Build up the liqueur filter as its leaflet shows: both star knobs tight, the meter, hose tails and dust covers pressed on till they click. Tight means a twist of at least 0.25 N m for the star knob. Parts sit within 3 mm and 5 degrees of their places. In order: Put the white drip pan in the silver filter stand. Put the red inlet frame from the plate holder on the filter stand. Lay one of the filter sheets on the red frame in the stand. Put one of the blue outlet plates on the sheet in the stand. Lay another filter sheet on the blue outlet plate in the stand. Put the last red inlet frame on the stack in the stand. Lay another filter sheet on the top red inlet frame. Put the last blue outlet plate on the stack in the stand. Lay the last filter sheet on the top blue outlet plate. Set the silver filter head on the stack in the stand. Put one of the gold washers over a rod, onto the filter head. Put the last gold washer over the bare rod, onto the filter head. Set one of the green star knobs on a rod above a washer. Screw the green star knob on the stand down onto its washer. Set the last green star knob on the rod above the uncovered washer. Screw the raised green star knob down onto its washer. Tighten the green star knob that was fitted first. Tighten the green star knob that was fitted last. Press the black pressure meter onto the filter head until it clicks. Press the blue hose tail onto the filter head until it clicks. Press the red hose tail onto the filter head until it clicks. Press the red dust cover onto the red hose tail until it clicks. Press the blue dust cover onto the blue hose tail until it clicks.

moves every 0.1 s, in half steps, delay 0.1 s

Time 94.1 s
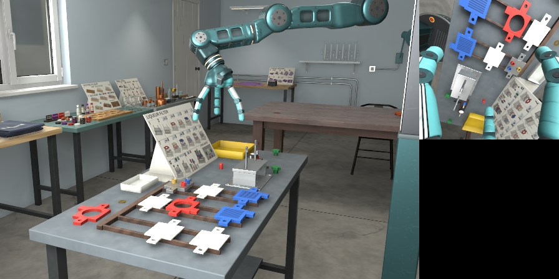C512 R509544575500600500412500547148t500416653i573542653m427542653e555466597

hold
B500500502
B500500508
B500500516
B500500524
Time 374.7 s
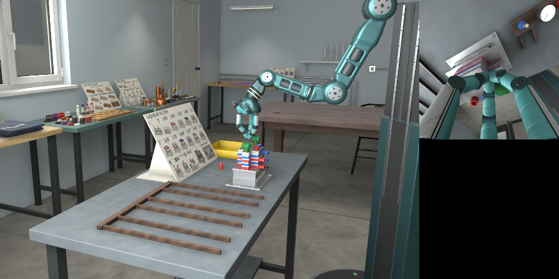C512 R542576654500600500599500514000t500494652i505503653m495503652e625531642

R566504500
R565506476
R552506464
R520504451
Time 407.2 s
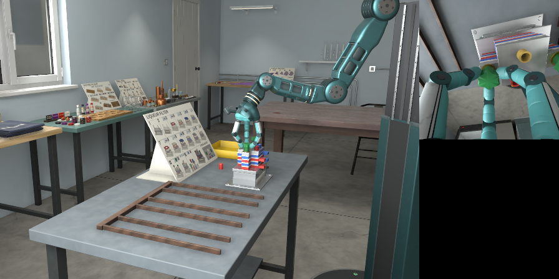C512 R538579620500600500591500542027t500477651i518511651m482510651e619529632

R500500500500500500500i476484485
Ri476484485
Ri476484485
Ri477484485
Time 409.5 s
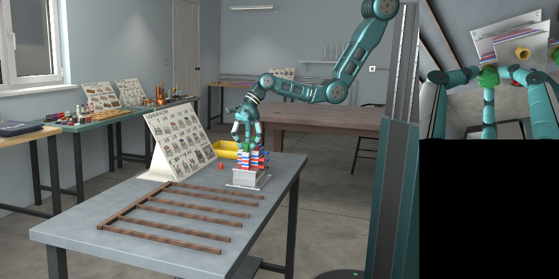C512 R538579620500600500593500537036t500473652i522513651m478513652e619529632

Rt500499500i503502500m497502500
Rt500498500m497502500
Rt500498501i503502501
Rm498501501
R502484504500498500500
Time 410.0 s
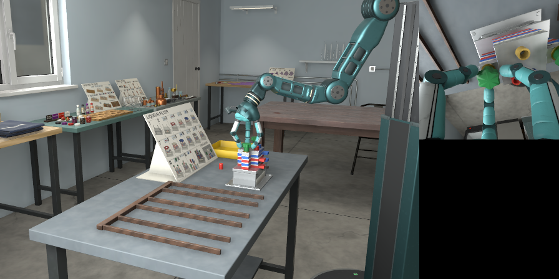C512 R538579620500600500593500537042t500471652i525514652m475514652e619529632

R505460510500492500500
R514458534500472500500
R529478569500446500500
R541496595500426500500
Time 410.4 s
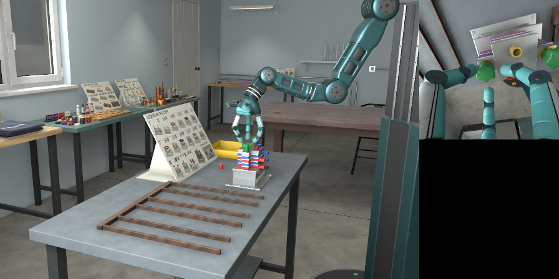C512 R540572625500600500587500550043t500470652i526515652m474515653e620529635

R544500606500420500500
R538504593500428500500
R528512570500444500500
R517524541501464498500
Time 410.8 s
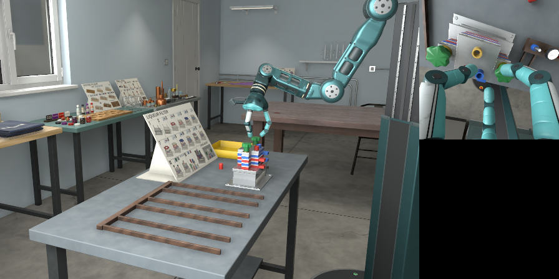C512 R548573645499600500550501587043t500470652i526515652m474515653e620529645

R507534516
R502530504
hold
R500502500
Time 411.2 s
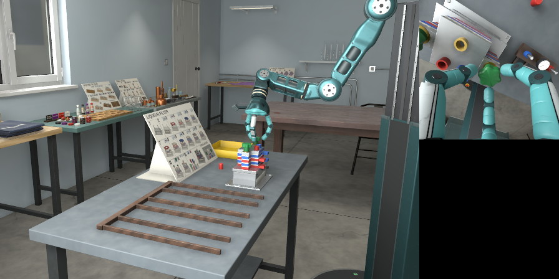C512 R550578649500600500540500592043t500470652i526515652m474515653e620528646

hold
Rt500501500m501499500
Rt500506500i495497500m506497500
Rt500512500i490494500m511494500
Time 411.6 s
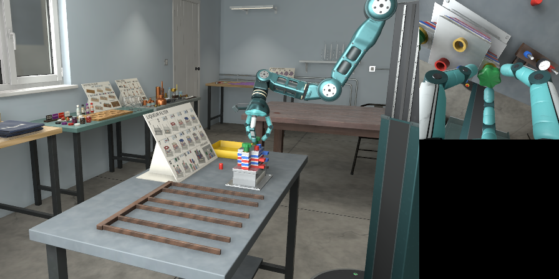C512 R550578649500600500540500592041t500472652i525515652m475514653e620528645

R500500500t500512500i490494500m511494500
Rt500506500i497498500m505497500
Rt500508495i488493493m510494493
Rt500516490i478487486m520489486
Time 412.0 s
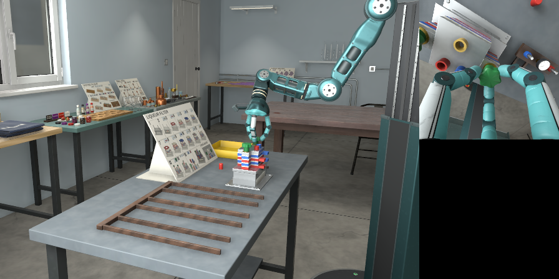C512 R550578648500600500540500592030t500477654i522513654m481511654e620528645

Rt500519488i474485483m524487483
Rt500517491i478487487m520489488
Rt500518491i476486486m522488487
Rt500521490i474485484m524486485
Rt500522489i472484482m525485483
hold
R500498500498510499500
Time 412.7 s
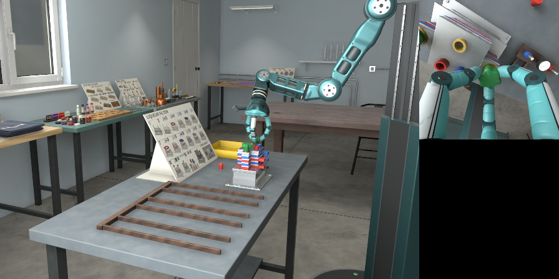C512 R550579649500600500540500592027t500478652i520512652m482510652e620528645

R500498500498522499500
R500498500500534500500
R500498500502544501500
R502498501500540500500
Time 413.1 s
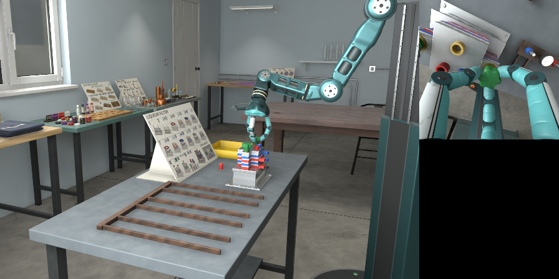C512 R550579648500600500555500584028t500478652i520512652m482510652e623530644

R502498501500528500500
R502498501500520500500
R502498501500520500500
R502498501500520500500
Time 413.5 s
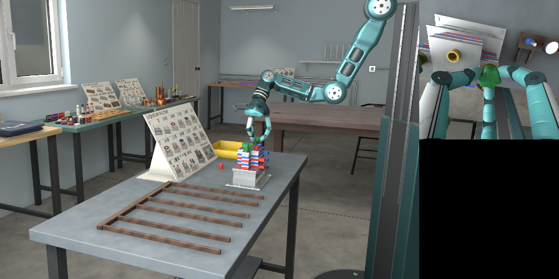C512 R550579648500600500568500573028t500478652i520512652m482510652e624531643

R502498501500518500500
R502498501500518500500
R502498501500520500500
R502498501500520500500
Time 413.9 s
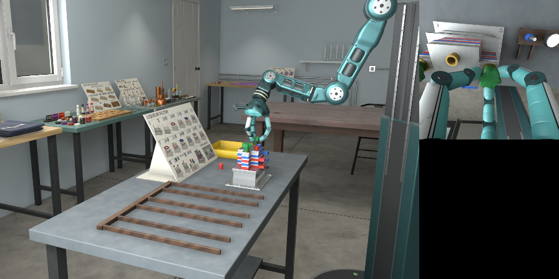C512 R550579648500600500577500564028t500478652i520512652m482510652e626532642

R502498501500518500500
R502498501500518500500
R502500501500496500500
hold
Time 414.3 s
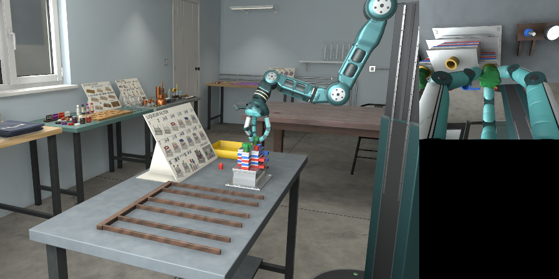C512 R550579648500600500582500557028t500478652i521512652m482510652e627532642

hold
Ri473483482m525486484
Ri473483482
R502498501500506500500i473483482
R502498501500514500500i473483482
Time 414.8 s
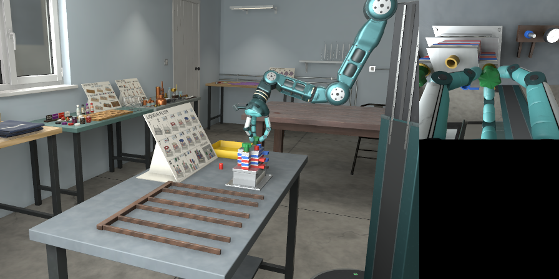C512 R550579648500600500579500561028t500478652i520512652m482510652e627532642

R502498501500516500500i473483482
R502498501500512500500i473483482
Ri473482482
Ri473482482
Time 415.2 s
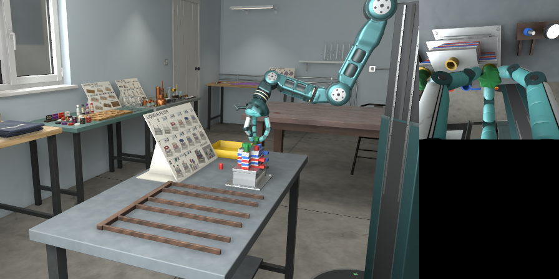C512 R550579648500600500583500556028t500478652i521512652m482510652e627532642

Ri473482482
Ri473482482
Ri473482482
Rt500513494i483489491m516491492
Rt500502499i497498499m503498499
Rt500499500i501500500m499500500
Rt500499500i501501500m499501500
R500500500t500499500i501501500m499501500
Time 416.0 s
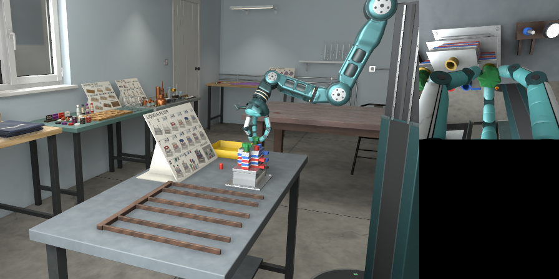C512 R550579648500600500583500555032t500476652i522513652m481511652e627532642

Rt500499500i501501500m498501500
Rt500493500i506503500m492505500
Rt500485500i512507500m487508500
Rt500481500i515509500m484509500
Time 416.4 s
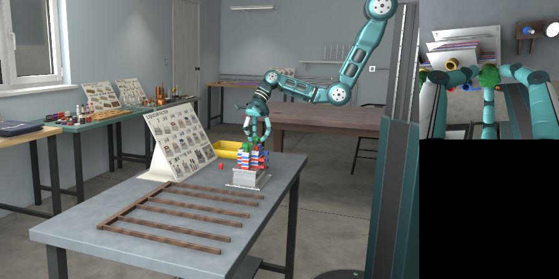C512 R550579649500600500584500554046t500468652i528516653m474515652e627532642

Rm487508500
Rt500493500
hold
hold
